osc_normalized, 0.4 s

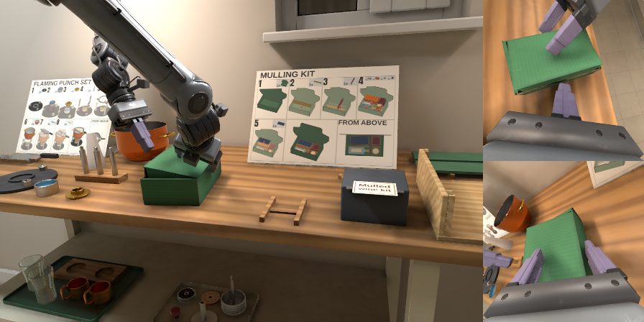R 463 -12 80, 5 81 -58, 83 -36 -43, 80. L 344 54 113, 35 -43 -83, -78 -62 0, 0. Base. Camera 372 -870 336, 22 93 -30, 97 -25 -6

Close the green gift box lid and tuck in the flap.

[-0.001, -0.003, -0.029, -0.006, -0.034, -0.001, -0.70, -0.030, 0.034, 0.077, 0.000, 0.000, 0.000, 0.36, 0.000, 0.000, 0.000]
